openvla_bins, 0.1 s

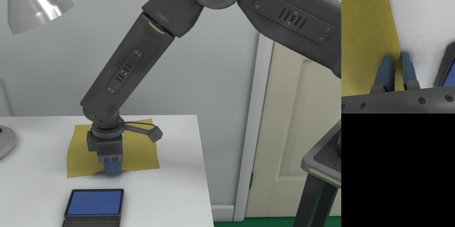R -132 120 769, 0 84 54, 14 54 -83, 16. Camera 1274, 0 -85 -53

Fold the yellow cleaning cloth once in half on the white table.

128 125 129 128 128 128 43
